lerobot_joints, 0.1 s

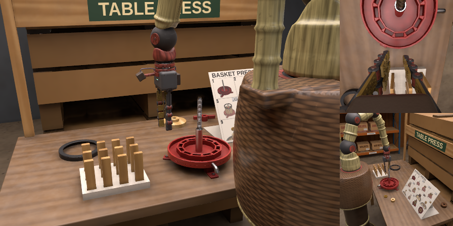R joints -28 22 46 96 -1 17 121, 444 217 159, -1 -1 -100, -100 3 1, 30. Torso joints 420. Base. Camera -479 543 526, 89 -33 -32, -35 -94 -2
{"j1.pos": -27.8, "j2.pos": 22.0, "j3.pos": 45.8, "j4.pos": 95.8, "j5.pos": -1.3, "j6.pos": 16.7, "j7.pos": 120.6, "grip.pos": 23, "t1.pos": 419.8, "forward.pos": 0.0, "left.pos": 0.0, "turn_left.pos": 0.0}

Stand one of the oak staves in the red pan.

{"j1.pos": -32.4, "j2.pos": 24.7, "j3.pos": 43.7, "j4.pos": 91.9, "j5.pos": 0.6, "j6.pos": 19.7, "j7.pos": 123.6, "grip.pos": 23, "t1.pos": 419.8, "forward.pos": 0.2, "left.pos": 0.0, "turn_left.pos": 0.0}
